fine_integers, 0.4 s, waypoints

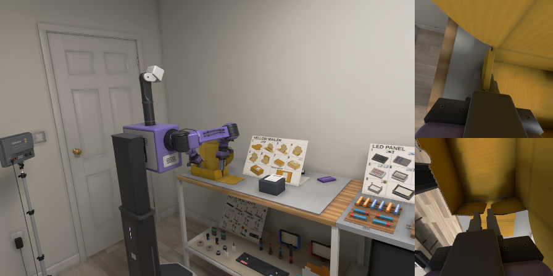R 509 -130 84, -17 0 -98, 98 2 -17, 16. L 532 106 32, 48 1 -87, 3 -100 0, 15. Base. Camera -809 -1256 655, 71 67 -20, 68 -73 -6
50903,-13030,8427,-21085,-21518,1870,1646,53206,10638,3159,-30337,-389,-7847,1484,0,0,0

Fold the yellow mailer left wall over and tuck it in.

51370,-13044,7403,-21045,-21493,1914,1875,53659,10509,1260,-30276,-283,-8113,1273,-3,0,-6
